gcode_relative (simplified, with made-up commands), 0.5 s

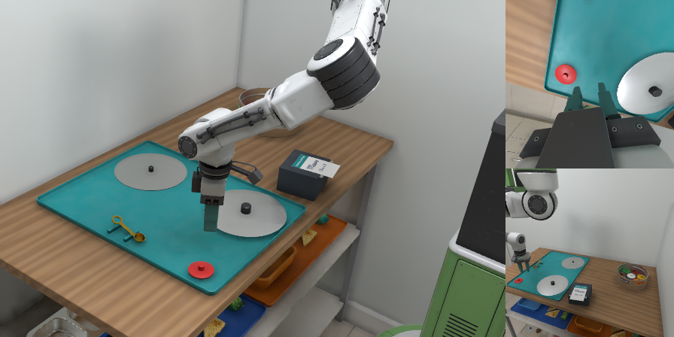R 444 321 100, 0 0 -100, 56 -83 0, 32. Base. Camera -203 1237 893, 45 -74 -50, -82 -56 10

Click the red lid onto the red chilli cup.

G91 G1 X-20.4 Y51.5 Z-30.8
